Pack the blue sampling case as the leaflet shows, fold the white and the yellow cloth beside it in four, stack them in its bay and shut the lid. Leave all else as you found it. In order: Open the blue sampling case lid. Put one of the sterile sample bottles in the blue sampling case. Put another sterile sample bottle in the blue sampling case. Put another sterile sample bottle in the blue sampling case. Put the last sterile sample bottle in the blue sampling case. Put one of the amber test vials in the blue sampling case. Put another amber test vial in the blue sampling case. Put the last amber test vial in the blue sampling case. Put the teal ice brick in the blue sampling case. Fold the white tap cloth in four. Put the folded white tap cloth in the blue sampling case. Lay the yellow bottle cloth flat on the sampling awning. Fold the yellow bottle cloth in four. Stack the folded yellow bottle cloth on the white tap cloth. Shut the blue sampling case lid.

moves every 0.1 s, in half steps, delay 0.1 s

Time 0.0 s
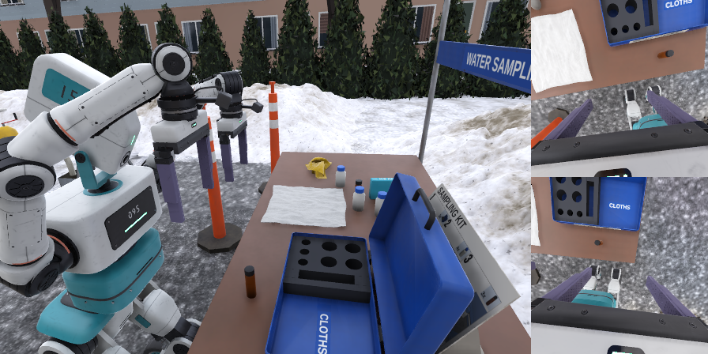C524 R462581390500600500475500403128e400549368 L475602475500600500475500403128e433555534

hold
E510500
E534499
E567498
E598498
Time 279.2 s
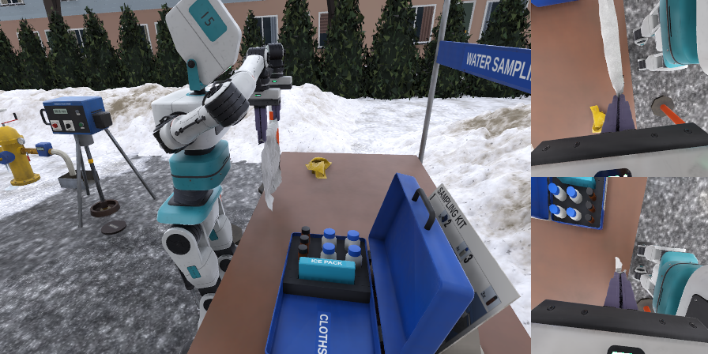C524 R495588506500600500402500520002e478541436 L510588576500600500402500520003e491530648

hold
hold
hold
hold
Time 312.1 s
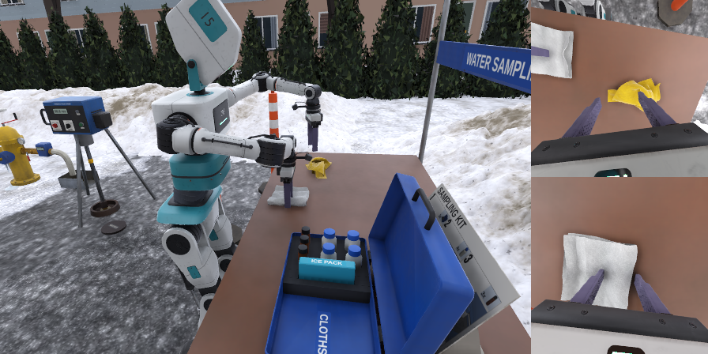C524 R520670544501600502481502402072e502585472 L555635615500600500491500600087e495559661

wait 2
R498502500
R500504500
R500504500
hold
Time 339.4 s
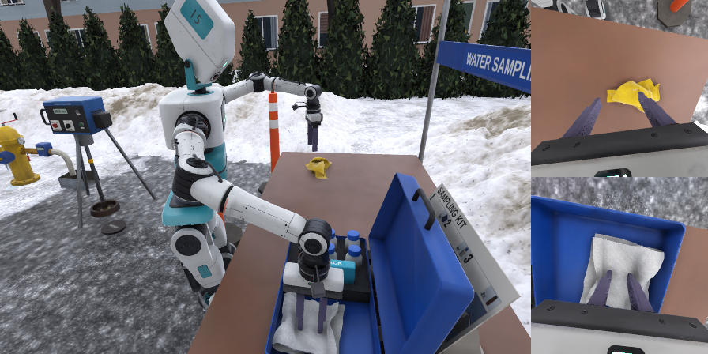C524 R520669385496600501402496521044e457577411 L554635616500600500491500600087e490558654

R494500501
hold
hold
R502480499
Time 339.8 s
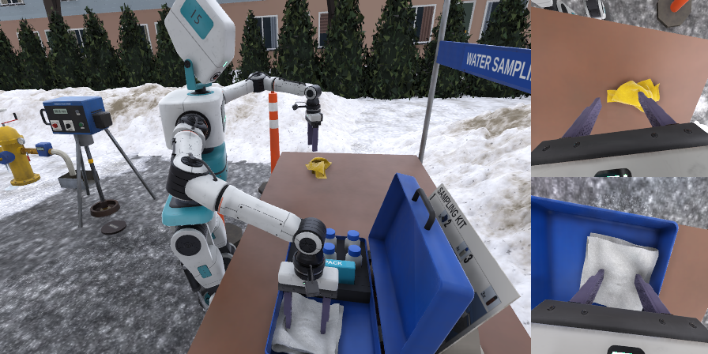C524 R518669386497600501402497521072e454576411 L554635616500600500491500600087e490558654

R504458498
R504444498
R502438499502500499500
R503434501501500497500
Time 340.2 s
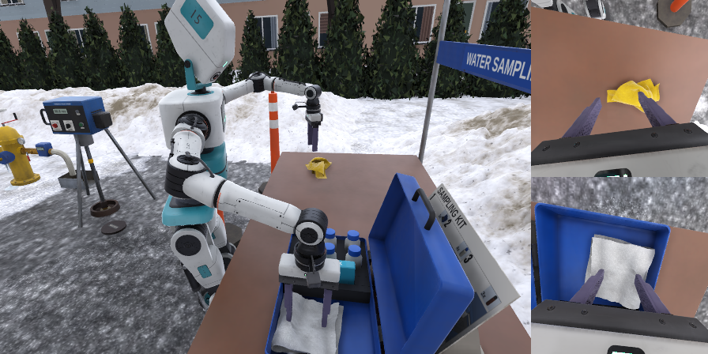C524 R519661386497600501402496521072e453575411 L554635616500600500491500600087e490558654

R500436504498500496500
R499444507
R498454505499500498500
R499474503
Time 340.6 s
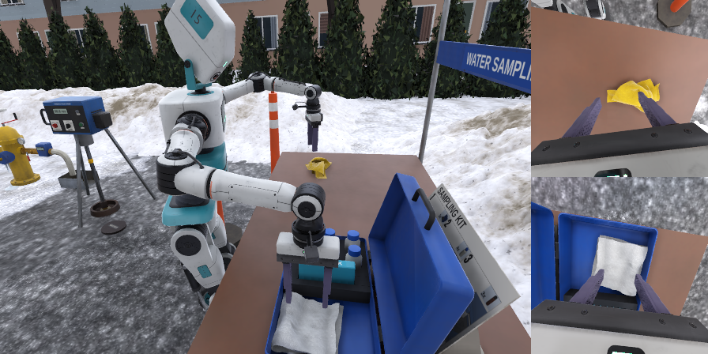C524 R519647386499600500402499521072e449572410 L554635616500600500491500600087e490558654

hold
hold
hold
E502501
E518506
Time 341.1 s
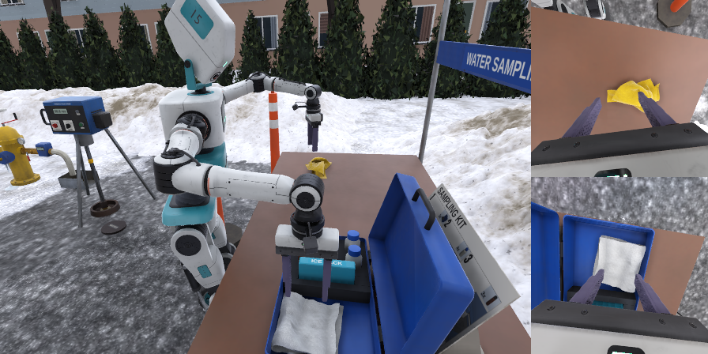C524 R519644387499600500402499521072e448572410 L555635616500600500491500600087e490558654

E546514
E574522
E586526
E576523
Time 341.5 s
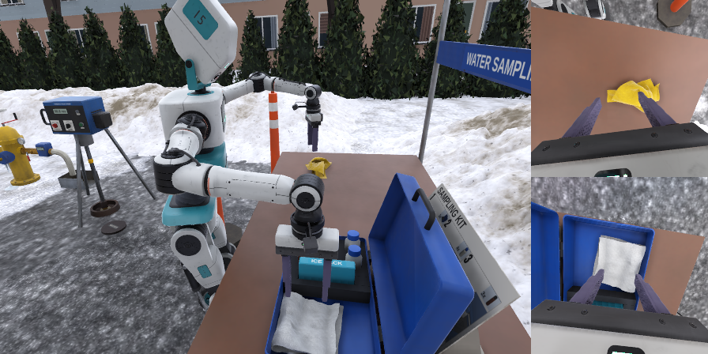C524 R519644387499600500402499521072e448572410 L554635616500600500491500600087e490558654

E548515
hold
hold
hold
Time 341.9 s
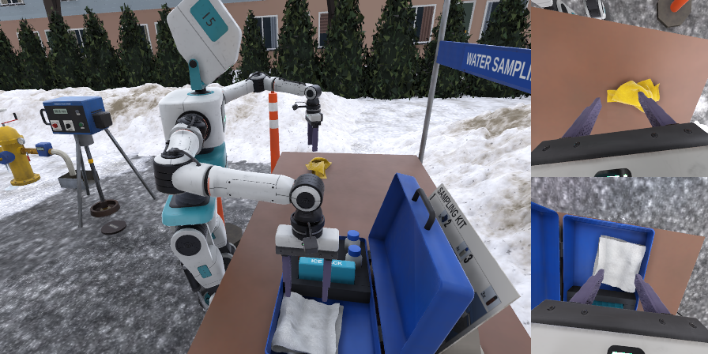C524 R519644387499600500402499521072e448572410 L554635616500600500491500600087e490558654

hold
hold
hold
R500492506500500500462 L502500498500496500460
R500484512 L504500496500490500460
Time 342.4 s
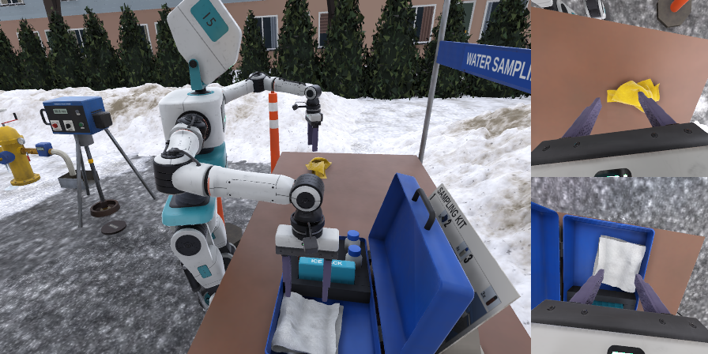C524 R519644387499600500402499521072e448572410 L555635616500600500490500600087e490558654

R499476516 L506502494500484500460
R497470520 L506504492500480500500
R497464530502500498500 L508504490500476500460
R498462538 L510506488500474500460
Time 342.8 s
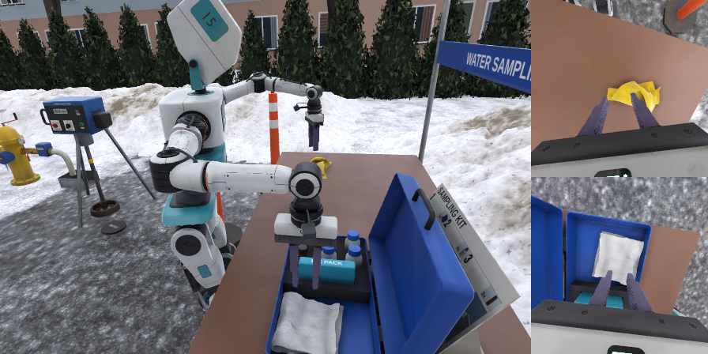C524 R519638391500600500402500521034e446571410 L556635614500600500477500597047e492559652

R496470546 L510508488500472500460
R494478554500502500500e488504498 L512510490500470500500
R494484560 L512510488500470500500e507498486
R494488560e492500498 L510512490500468500500
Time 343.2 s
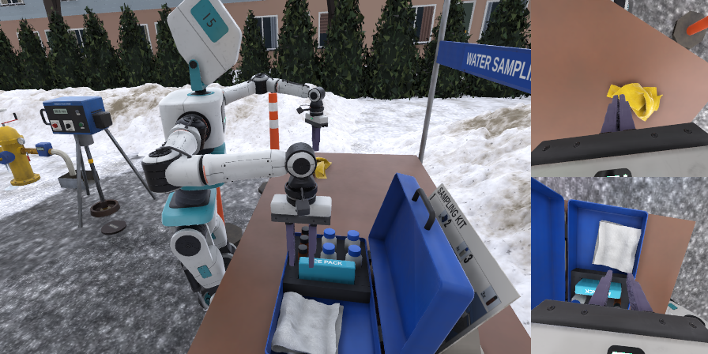C524 R518632402501600500402501521034e443571410 L558637612499600500456500590003e494560649

R492492560e494500498 L510512488500468498500
R492494560e496504498 L510516490500470500500
R492494560 L512512492500470500500
R492496560 L510516490500470500500
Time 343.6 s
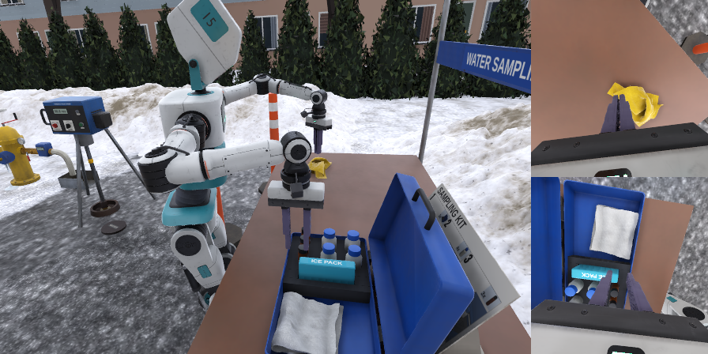C524 R516629415501600500402501521034e441571409 L560640609499600500436500577003e496560646

R494496560 L510516490500470500500
R496498560 L510516492500468500500
R496498562 L510516492500468498500
R496498562 L510516492500470498500
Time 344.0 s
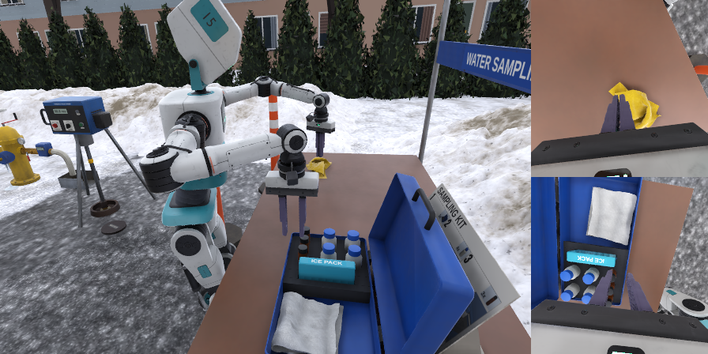C524 R515629427501600500402501521034e442571410 L562643607499600500421499561003e498562643

R496500560 L510518492500470500500
R496500560502502500500 L512520490500470500500e511504480
R498500560 L512522490500470500500
R498500560500504500500 L512524492500468500500
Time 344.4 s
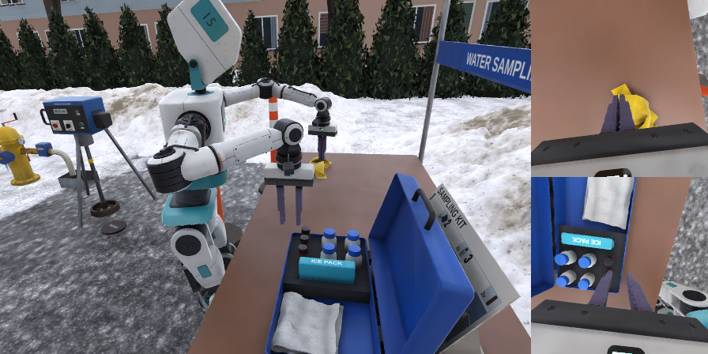C524 R514629442501600500403501522034e446571410 L565648605500600500408500539003e500564640

R499502562 L508530494500468500500
R500502562502502500500 L508534496500470500500
R500502560502502500500 L506542498500472498500
R500504556 L502550500500474500500
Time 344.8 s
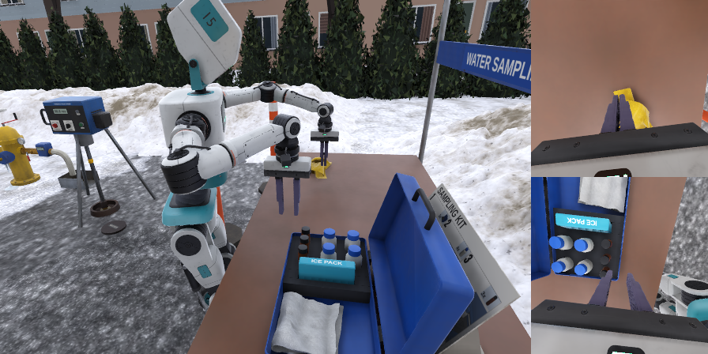C524 R514629456501600500403501524034e453572411 L567655604500600500401500515003e502568636

R500504548500502500500 L502554502500480500500
R502502540 L502554504502488500500
R501502532 L500546502500494500500e504520490
R501502524e518496503 L500534502
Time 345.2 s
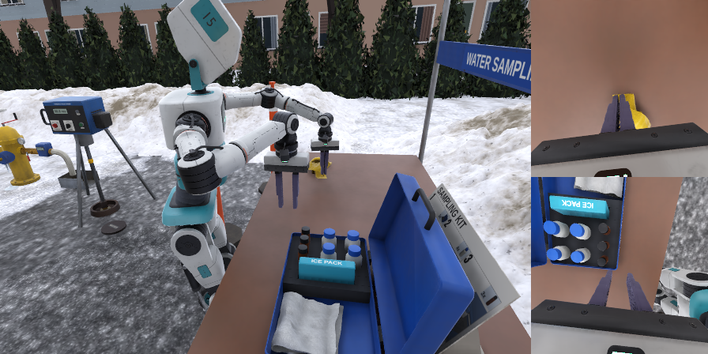C524 R514629465501600500403501526034e461574413 L567665604499600500400499503003e503574634

R500500512 L500516500500500498500
R500500502502502500500
hold
R500500500
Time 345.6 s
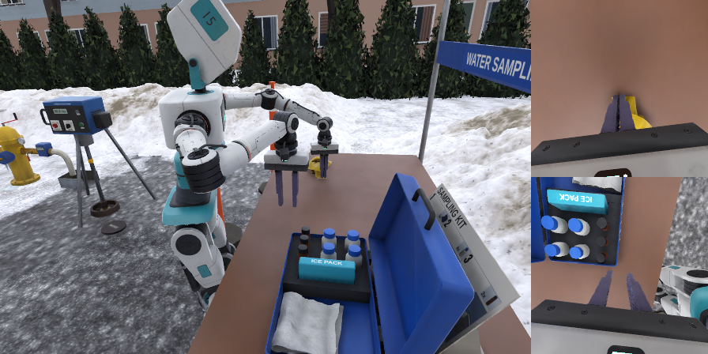C524 R514630468501600501404500526034e464573413 L567670604500600500400500502003e503576633

hold
L500500500
L500502500
hold
L500502500
L500504500
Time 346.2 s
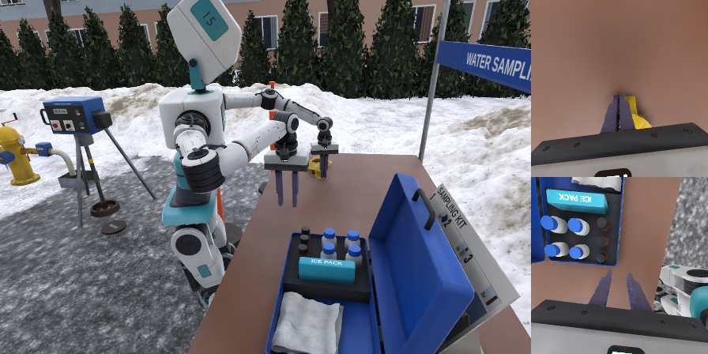C524 R514630469501600501404500526034e463573413 L567670604500600500400500502003e503576633

hold
hold
L500502500
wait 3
L498502498500502500500
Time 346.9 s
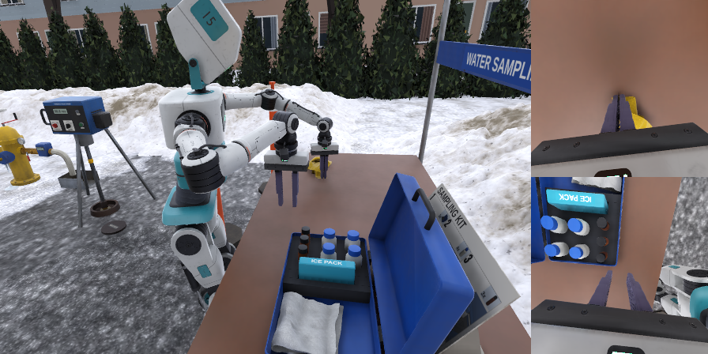C524 R514630469501600501404500526034e463573413 L567671604500600500400500502003e503576633

L496502494500504500500
L492502488500508500500
L487504484500512500500
L485504481500514500500
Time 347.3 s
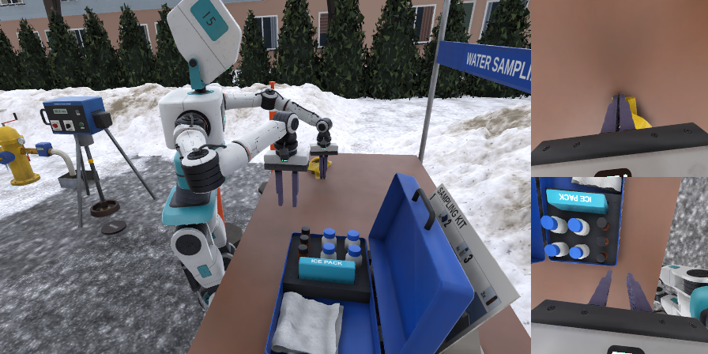C524 R514630469501600501404500526034e463573413 L566671602500600500400500506003e503576633

L481504475500514500500
L477504469500516500500
L475504467500520502500
L472504463498522502500
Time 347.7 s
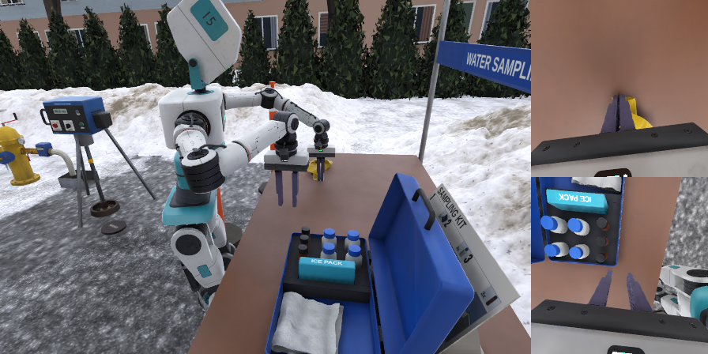C524 R514630469501600501404500526034e463573413 L561671597500600501402500518003e503575634

L470506459498522500500
L468506459498520500500
L466504459498520502500
L464504455500522502500
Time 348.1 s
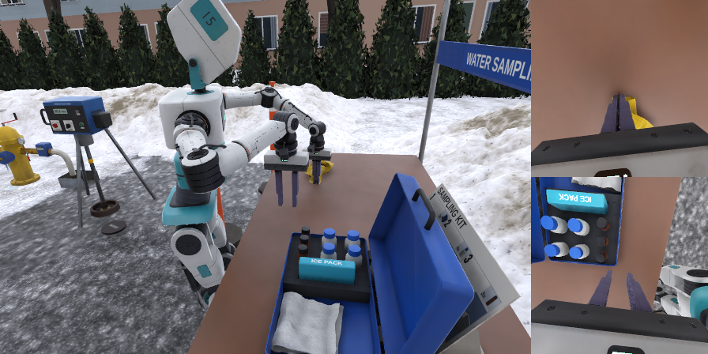C524 R514630469501600501404500526034e463573413 L555671588500600500406500534003e503574634

L464506451500522500500
L462504449498520500500
L460504452498520502500
L462504451500518502500
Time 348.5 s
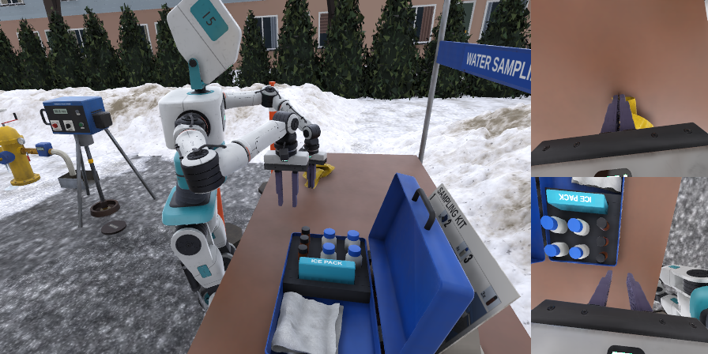C524 R514630469501600501404500526034e463573413 L547671578500600500412500548003e504573631

L462504449500518500500
L460504450498518500500
L460504450498516502500
L462504449500514502500
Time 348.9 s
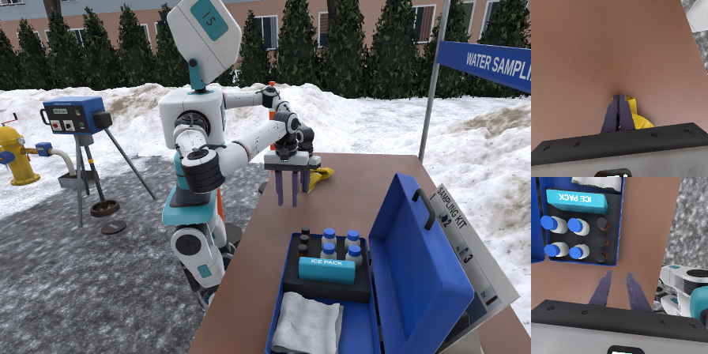C524 R514630469501600501404500526034e463573413 L539671568500600500420500560003e505572627

L462504449500512500500
L460504450498510500500
L460504450498508502500
L462504449498508502500
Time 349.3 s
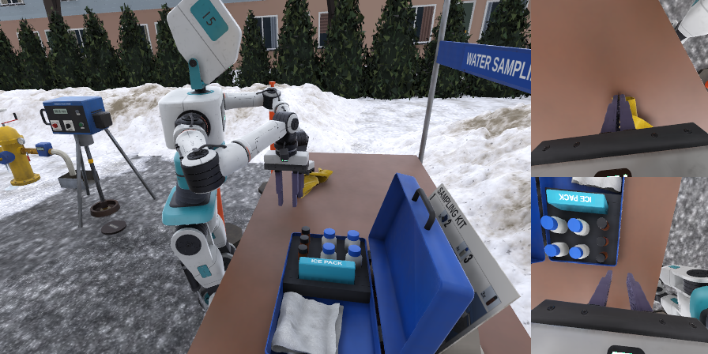C524 R514630469501600501404500526034e463573413 L531671557500600500425500567003e506573621

L462506449500508500500
L460506450500508500500
L460506450498506502500
L460506452498504502500
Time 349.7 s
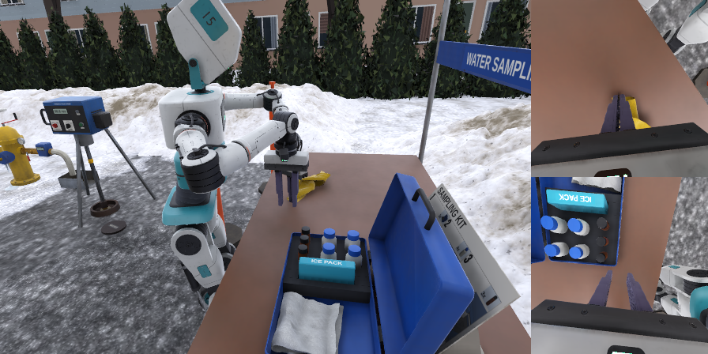C524 R514630469501600501404500526034e463573413 L523671546500600501429500571003e507574614

L460506452
L462506451500502500500
L466506455
L470504461498502502500
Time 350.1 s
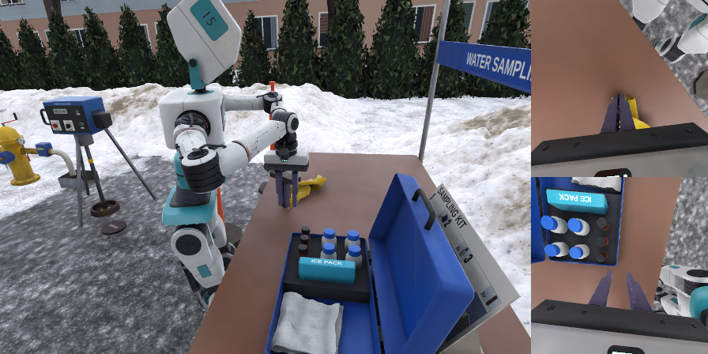C524 R514630469501600501404500526034e463573413 L516671537501600501431500572003e507575605

L473504467
L479506473
L483506479
L489504486
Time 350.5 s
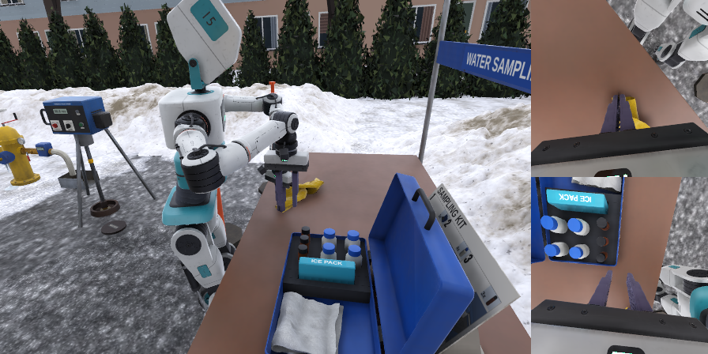C524 R514630469501600501404500526034e463573413 L510671529500600501432500573003e507576599

hold
L498506498
hold
R500500500500500500473 L498504500500502500531
R500502504500496500500 L500498500
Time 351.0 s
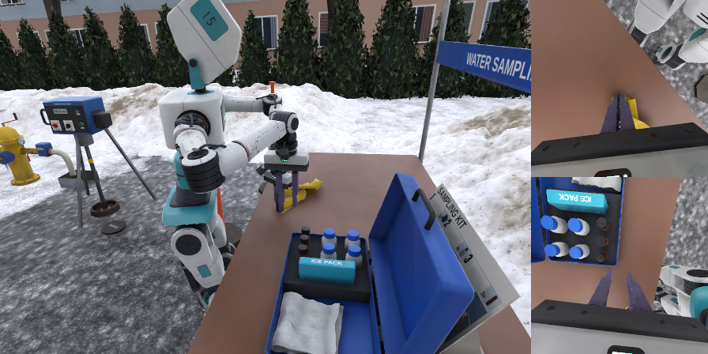C524 R514630469501600501404500526034e463573413 L509671528500600500432500573003e507576598

R498504512500492500500 L500490500
R497506520498488500500 L500476500
R495508528498484500500 L500462500498500500500
R496512538500480502500 L502454504498496500500
